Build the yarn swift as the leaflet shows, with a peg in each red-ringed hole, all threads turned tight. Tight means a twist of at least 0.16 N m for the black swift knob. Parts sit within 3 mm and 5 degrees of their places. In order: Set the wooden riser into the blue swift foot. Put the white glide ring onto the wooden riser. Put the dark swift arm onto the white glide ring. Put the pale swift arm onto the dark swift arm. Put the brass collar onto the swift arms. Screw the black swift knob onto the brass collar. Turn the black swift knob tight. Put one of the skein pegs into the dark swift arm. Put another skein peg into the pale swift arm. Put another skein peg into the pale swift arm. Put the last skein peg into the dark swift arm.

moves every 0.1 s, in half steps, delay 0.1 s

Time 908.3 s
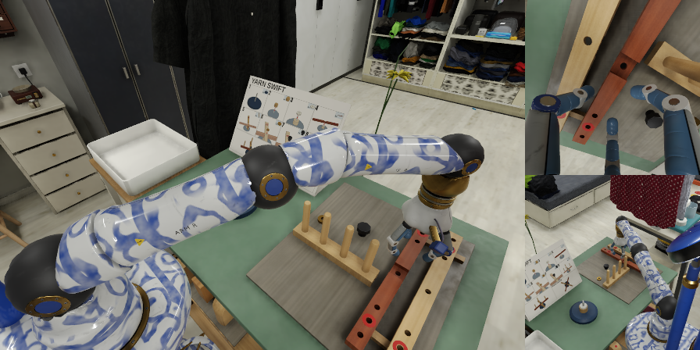C539 R583628340500600500428500570057t500464647i532518647m468518647e503561323

R499510504500498500500
R495522509
R495534509500498500500
R496540507
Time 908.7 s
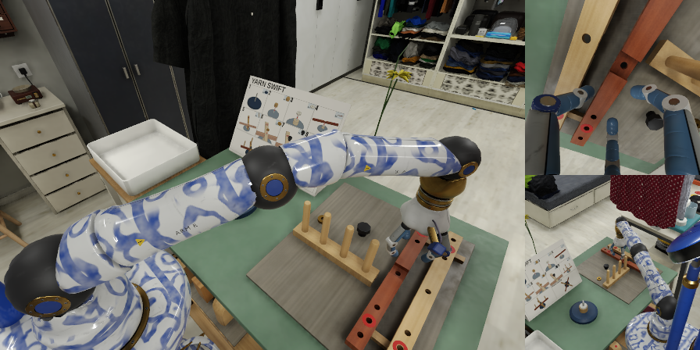C539 R582630340500600500428500569057t500464647i532518647m468518647e503562324

R496536504
R497524503
R503510497
R507504493
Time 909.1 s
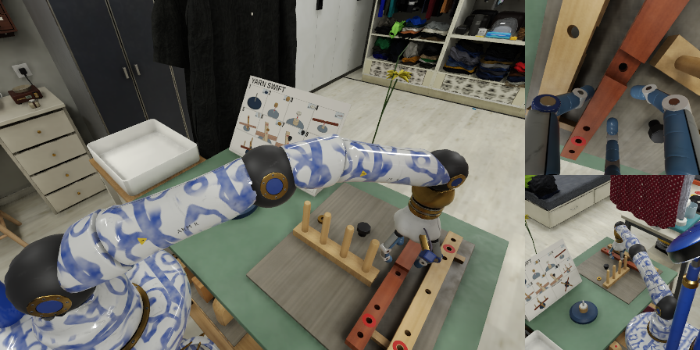C539 R581638341500600500427500569057t500463647i532518647m468518647e503563325

R507500493
R506500497
R503500497
R503500497
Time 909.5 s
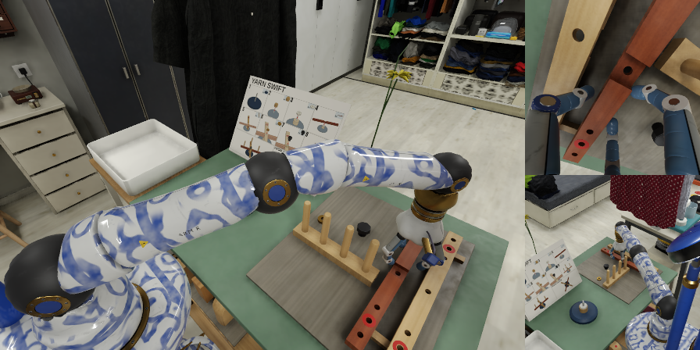C539 R583638340500600500427500569057t500463647i532518647m468518647e504565324

R503498497
hold
hold
hold
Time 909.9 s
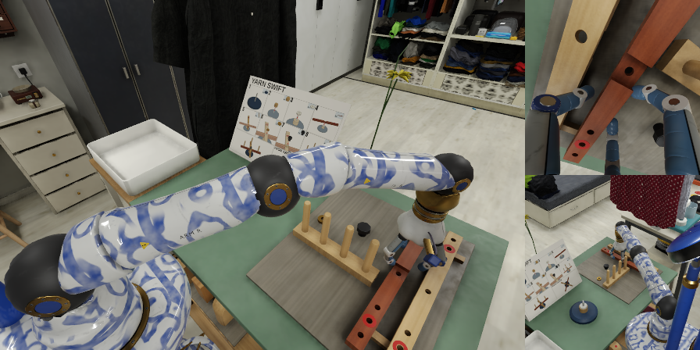C539 R583638340500600500427500569057t500463647i531518647m468518647e504566323

R500500500t500510502
hold
Rt500511501
Rt500514498
Rt500515497
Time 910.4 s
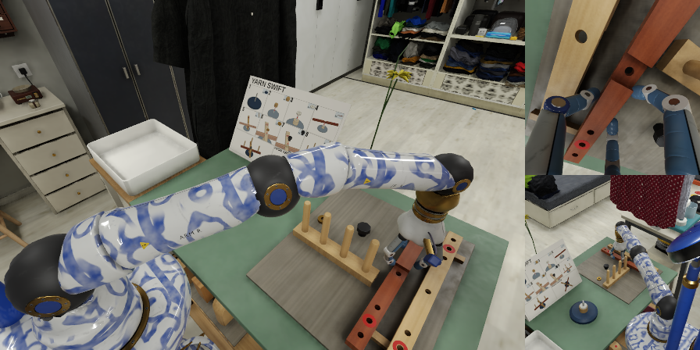C539 R583638340500600500427500569051t500473649i531519647m468519647e504566323

Rt500516497
Rt500517495
Rt500519493
Rt500522490
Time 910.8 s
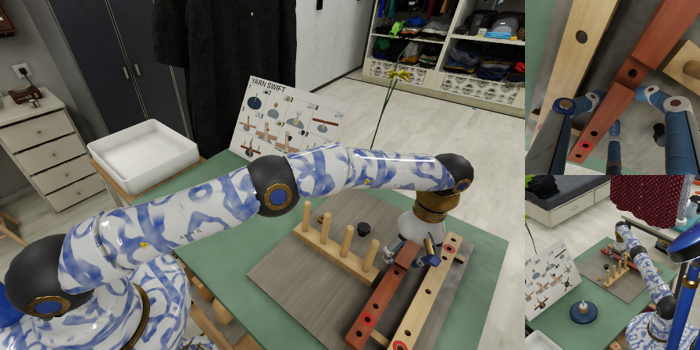C539 R583638340500600500427500569050t500480649i532523647m468524647e504566323

Rt500523487
hold
hold
R500484500
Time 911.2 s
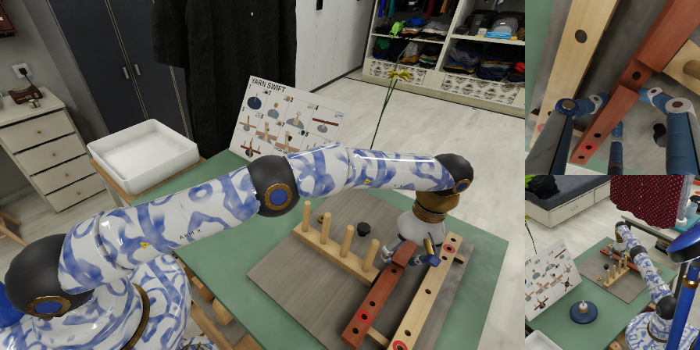C539 R583638340500600500427500569050t500486646i532529647m468529647e504566323

R500464500
R496436499
R491412497
R484398496500502500500e483448503
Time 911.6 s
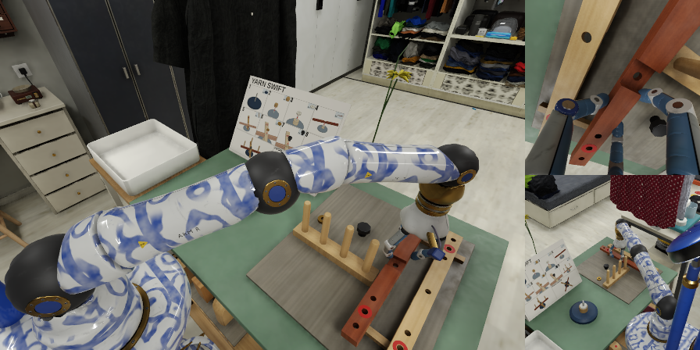C539 R583628340501600500427500569051t500486646i532529647m468529647e503560323

R474394495500504503500e473438505
R465406494500506503500e466430506
R460426492499508501500
R462442494499506501500
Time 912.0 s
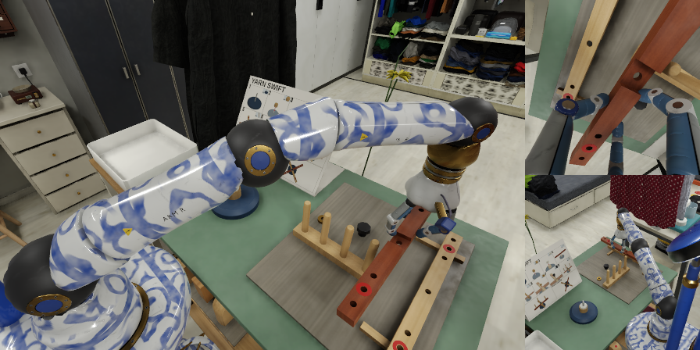C539 R578610339500600501429500571051t500486646i532529647m468529647e498549324

R465452494500506503500
R462458494501506501500
R455460492500508500500
R450460494499508501500
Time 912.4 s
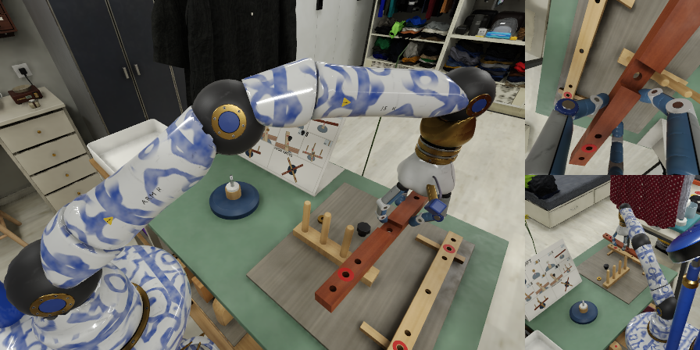C539 R569598337501600501433499574051t500486646i532529647m468529647e486532325

R450462494499508501500
R452468495500508503500
R449472495500508503500
R446472495499508501500
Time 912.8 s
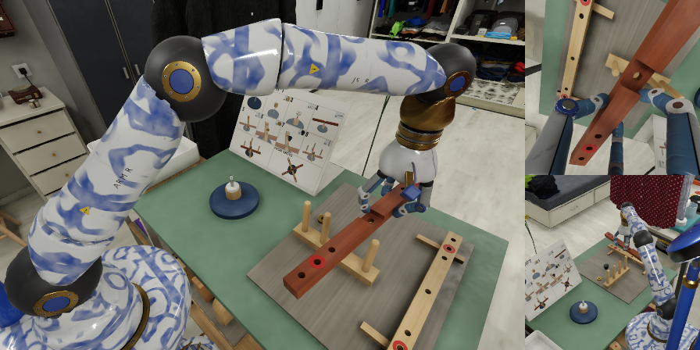C539 R560591336501600502438499578051t500487646i532529647m468529647e479524325

R438472498499508501500
R429474501500510503500
R427476504500512503500
R422480509500512503500
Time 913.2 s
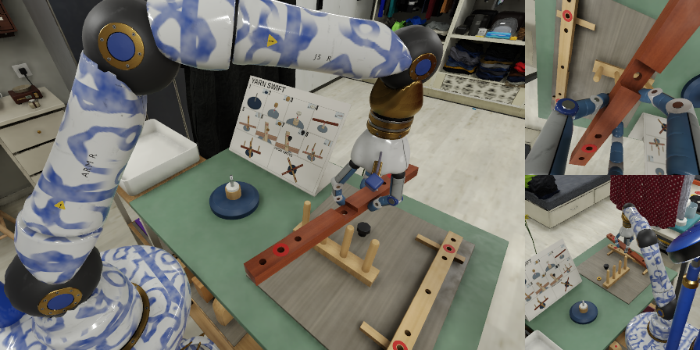C539 R546586336500600502443499582051t500487646i532529647m468529647e466514323

R421484513501512501500
R428488517500512503500
R437492520500512503500
R451496519499510501500
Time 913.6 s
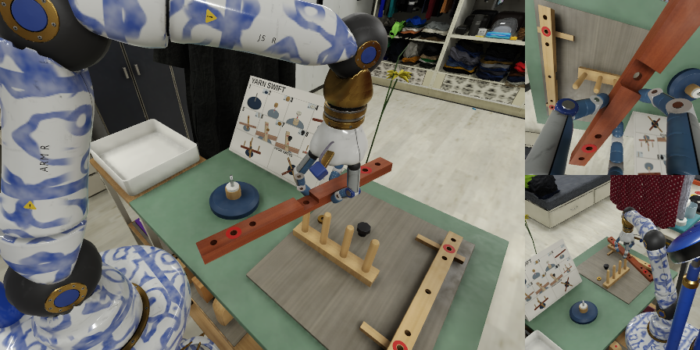C539 R528582339500600502452498588051t500487646i532529647m468529647e449505316

R458496518499508501500
R452498526500508503500
R444502535501510501500
R446504539501512501500
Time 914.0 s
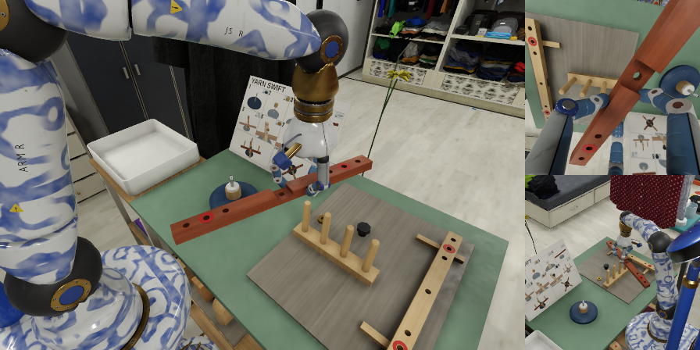C539 R518582344500600502458498591051t500487646i532529647m468529647e442502313

R451504539500510503500
R454508545500510503500
R453510552501512501500
R454512559501512501500
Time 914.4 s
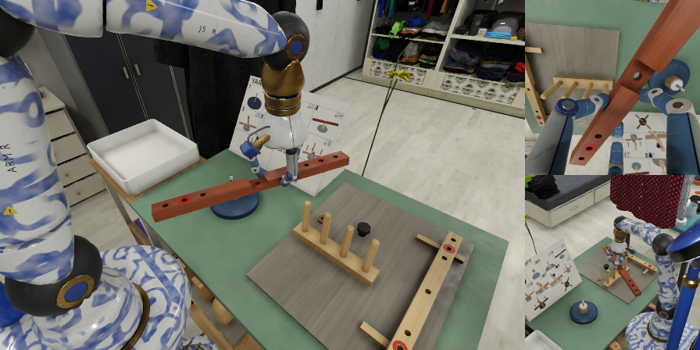C539 R507584353500600503466497594051t500487646i532529647m468529647e438501311

R457514564501512501500
R458518573501514501500
R458520581501514501500
R459524594503516503500e500514555
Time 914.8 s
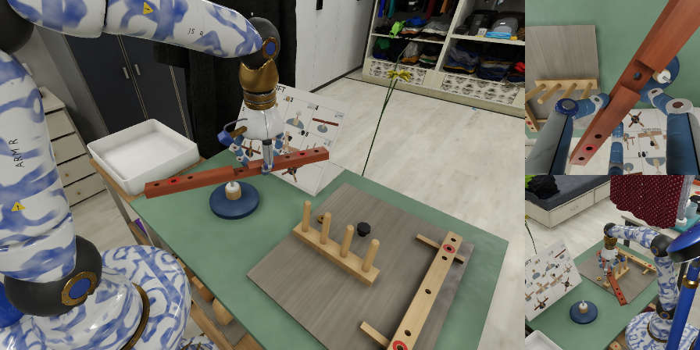C539 R497588368500600503476497597051t500487646i532529647m468529647e438502316

R462530605503518503500
R464536610501518501500
R471538605501518501500
R478538587504518501500
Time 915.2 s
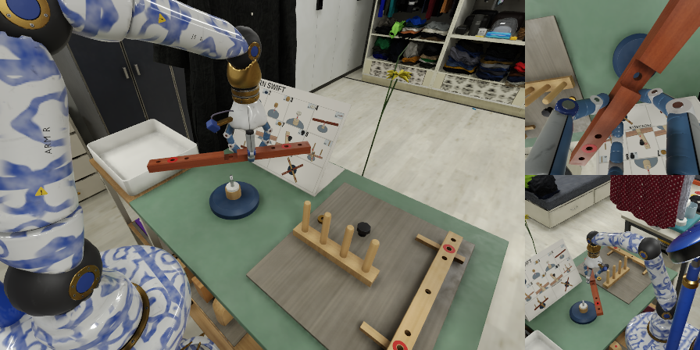C539 R490594388499600504487496599051t500487646i532529647m468529647e438506328

R483540567504514501500
R492548537503508500500
R499556513
R501548499
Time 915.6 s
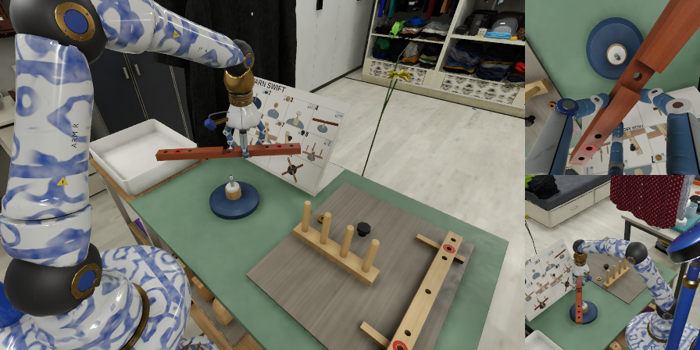C539 R486605403499600504498496600051t500487646i532529647m468529647e440513341

R503530497
R501514499
hold
hold
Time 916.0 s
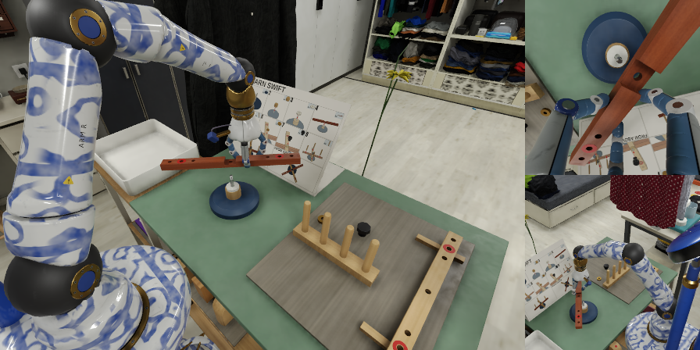C539 R486611403500600505498495600051t500487646i532529647m468529647e440514342

hold
R500504489504500501500
R500512477509500503500
R499518472509500503500
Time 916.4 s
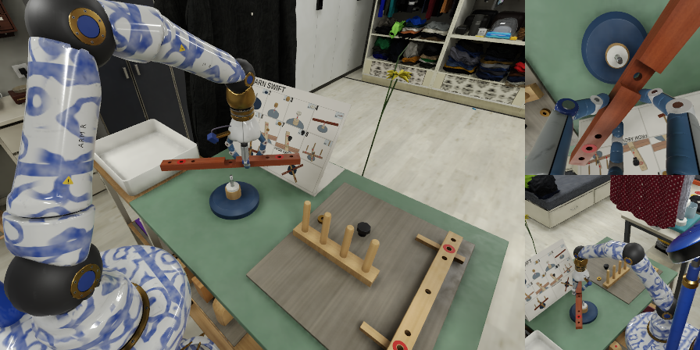C539 R486612401499600507498493600051t500487646i532529647m468529647e441512340

R499522475509500503500
R498526484
R500524494
R501524499
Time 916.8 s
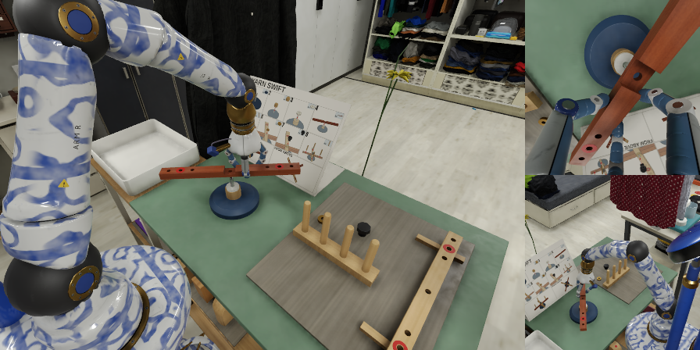C539 R486617397498599512498488599051t500487646i532529647m468529647e442512338

R500526500
R499530499
R500530500
R500526500
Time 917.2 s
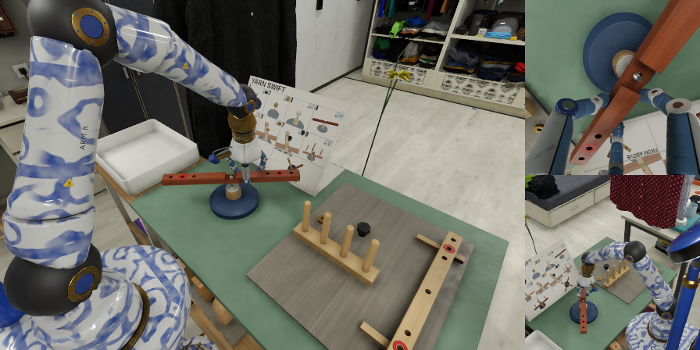C539 R486623397498599512498488599051t500487646i532529647m468529647e443513340

R500520500
R499510499
hold
R500500500
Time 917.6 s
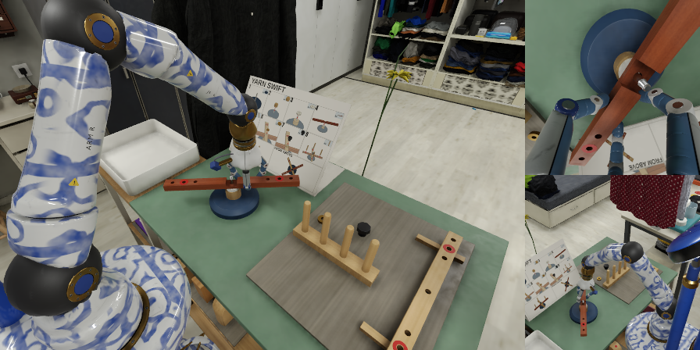C539 R486627397498599512498488599051t500487646i532529647m468529647e444515342

hold
Rt500498501i500492500m501492500
Rt500499500i500497500m500497500
Ri500501500m500501500
R501500501t500502499i502502500m499503500
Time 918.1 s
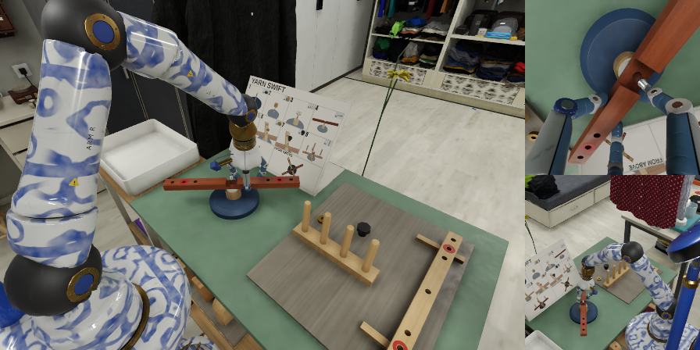C539 R486627397498599512498488599052t500483647i531528647m467528647e444515342

R500500503t500501499i503502500m498502500
R499500507t500499499i503501500m497501500
R499498510t500493500i506501500m493501500
R500498511t500484500i506497500m492500500
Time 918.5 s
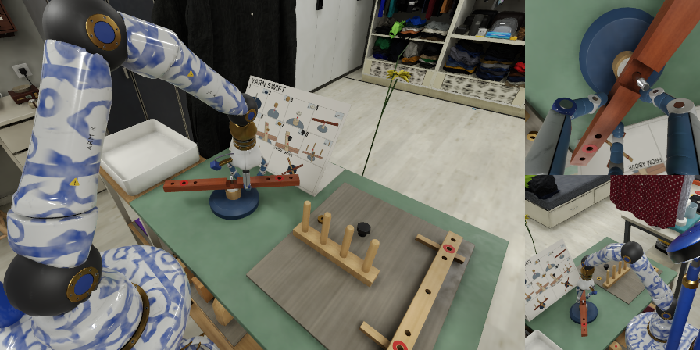C539 R486627398498599512498488599057t500482646i534531647m466531647e444515343

R500498511t500478500i504495500m492496500
Rt500486501i501493500m497494500
Rt500495501i499494500m500494500
Ri497495499m503495499
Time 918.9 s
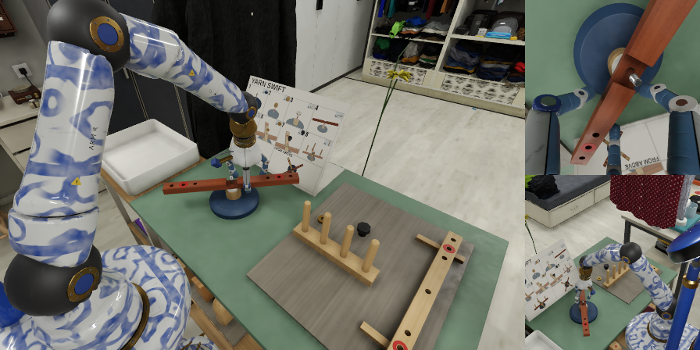C539 R486627400498599512498488599073t500463646i539526647m458528647e444516344

Rt500501500i496496500m504496500
Ri496497500
Ri496497500
Ri496498500
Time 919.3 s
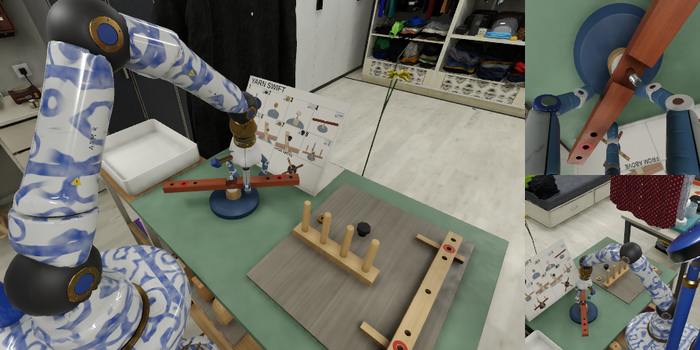C539 R486627400498599512498488599065t500464647i535521647m461523647e444516344

R500496500
R500486500m501499500
R501470499i499499500m503498500
R506452494500498500500m504498500
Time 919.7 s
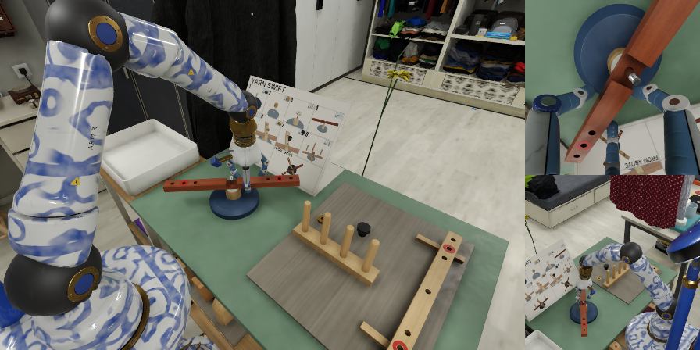C539 R486625400498599512498488599062t500464647i532519647m462522647e444514342

R514440486499496499500m504498500
R537436461499490499500m504498500
R558442437497482497500e509480462
R575450419497478497500e513484463
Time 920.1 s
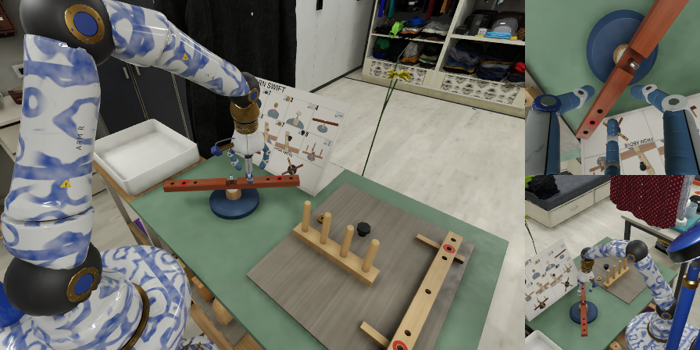C539 R490614396498599512494488599059t500464647i532518647m466520647e443511337

R582456412496476499500
R587460406496478499500
R590466406496478499500
R587472406494480497500
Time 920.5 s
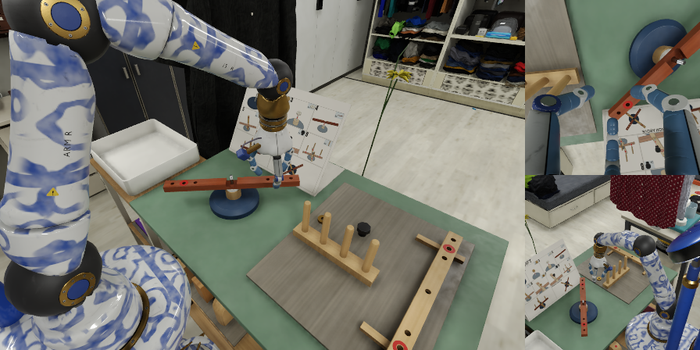C539 R510603375498600509475491596057t500464647i532518647m468519647e450508327

R586476408496480496500
R580480414497482497500
R576486418497482497500
R579492415496482499500
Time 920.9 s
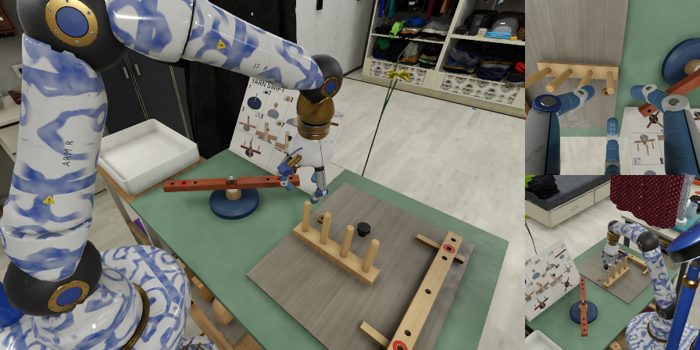C539 R526598357499600507463493592057t500464647i532518647m468519647e456509324

R584494409496482499500
R589502405497480497500e559530490
R590510403497480497500
R589520405497480497500
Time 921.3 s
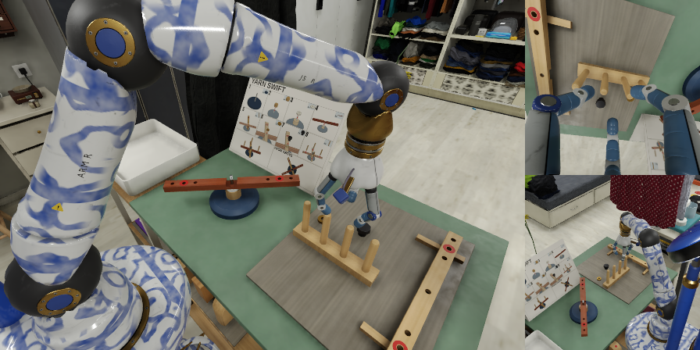C539 R544597338499600505449495586057t500464647i532518647m468519647e467514321

R584530409497480497500
R571538424497480497500
R558542439497484497500
R546546452497488497500
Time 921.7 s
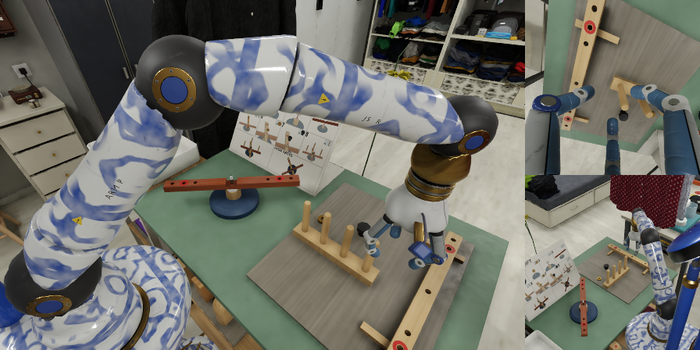C539 R563604317499600502435497576057t500464647i532518647m468519647e486527314

R537550461497488497500
R528550474497490497500
R521550481500492497500
R514556486500494497500
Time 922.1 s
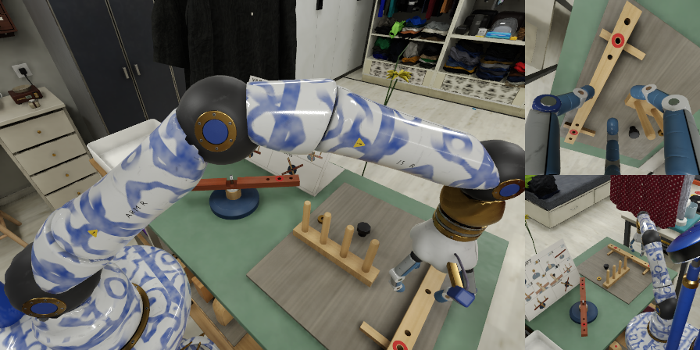C539 R571615309499600500429499571057t500464647i532518647m468519647e493534311

R511562488499496499500
R506552494
R503532497e507512507
R501514499
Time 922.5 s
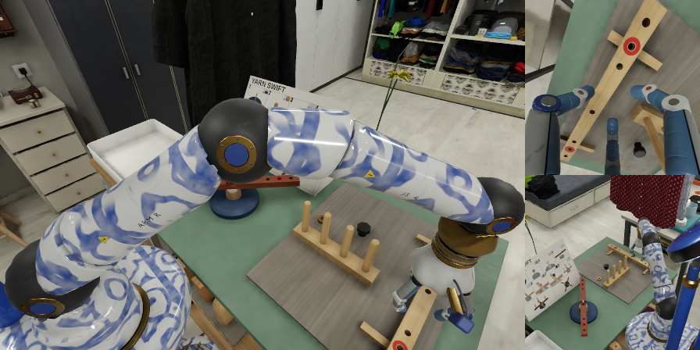C539 R573627307499600500427500569057t500464647i532518647m468519647e496539311

hold
hold
hold
R499510499501498499500
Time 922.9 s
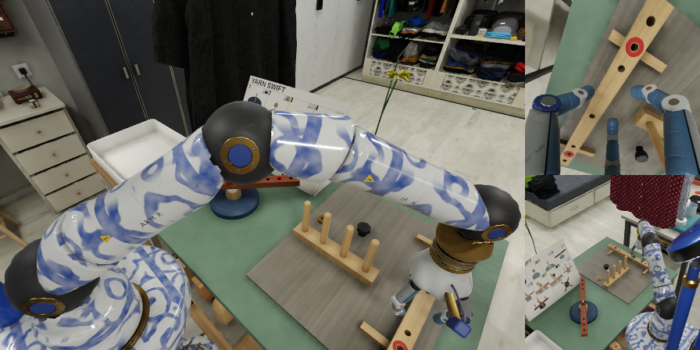C539 R573628307500600500427500569057t500464647i532518647m468519647e496539312

R499524496
R499536496
R499544499
R500536500
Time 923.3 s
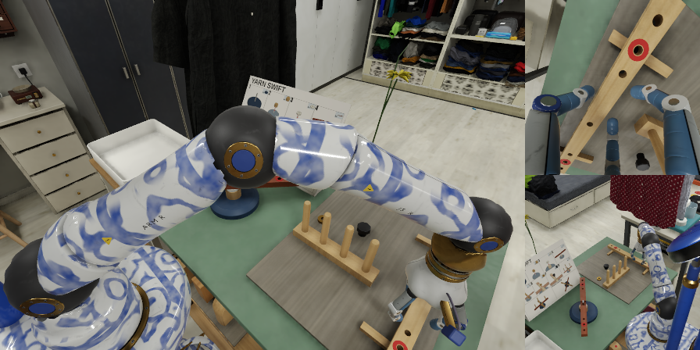C539 R573635306500600501427500568057t500464647i532518647m468519647e497541311

R500522500
R499510501
R500504500
R500500500
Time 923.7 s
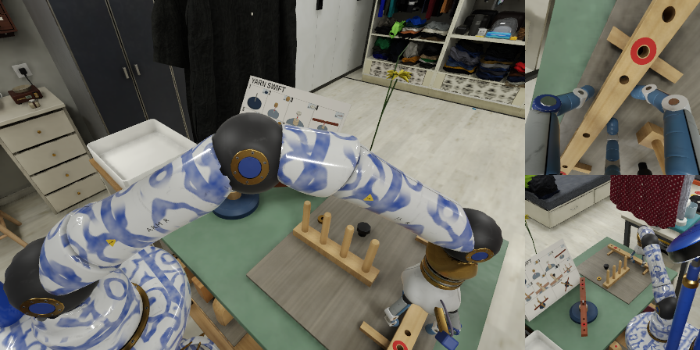C539 R573638307500600501427500568057t500464647i532518647m468519647e498543311

hold
Rt500511500
Rt500510502
Rt500511502
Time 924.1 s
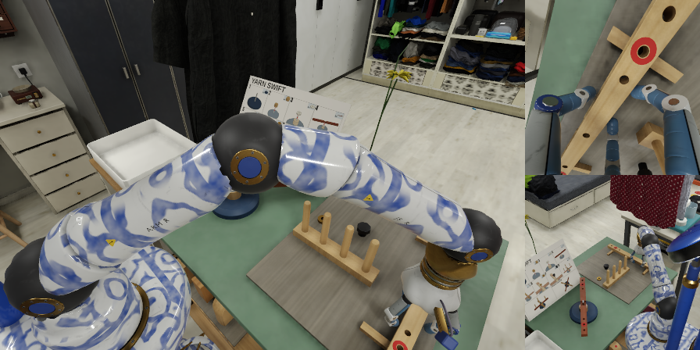C539 R573638307500600501427500568054t500469647i532518647m468519647e498543312

R500500500501500501500t500510501
Rt500513500
Rt500516497
Rt500520493
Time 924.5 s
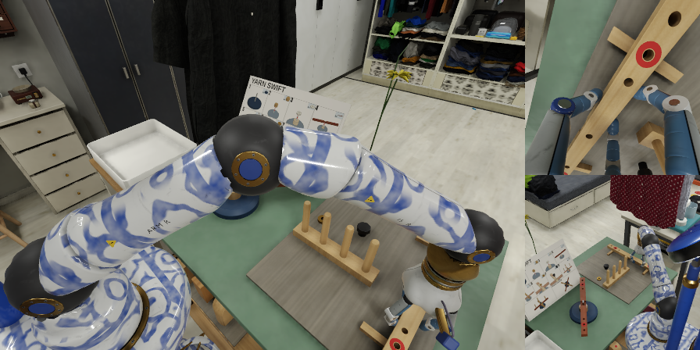C539 R573638306500600501427499568050t500478650i531522647m468521647e498543311

Rt500524489
Rt500523488
Rt500521488
hold
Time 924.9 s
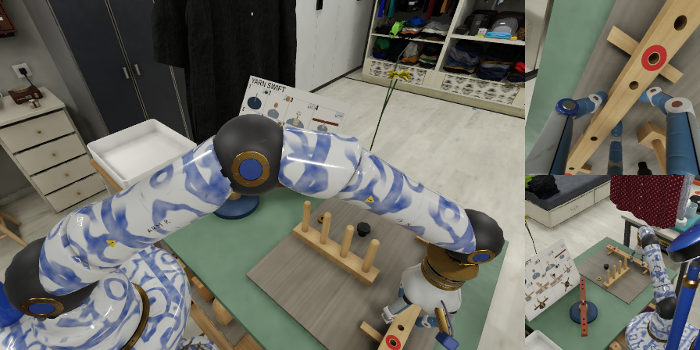C539 R573638307500600501427499568050t500484648i532527647m468527647e498543311

hold
hold
R500486500
R500468500
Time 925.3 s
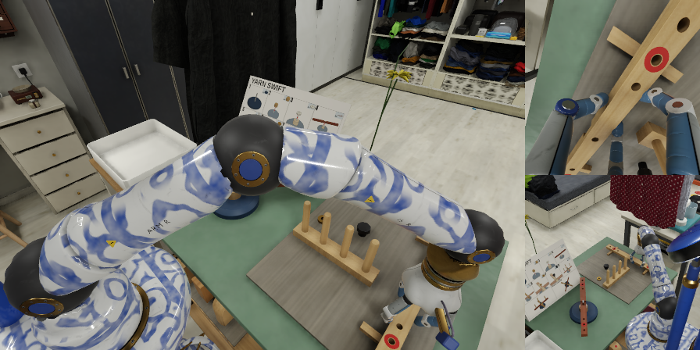C539 R573638307500600501427499568050t500486646i532529647m468528647e498543311

R499440501
R494420503
R489416509500498500500
R482422513500496500500
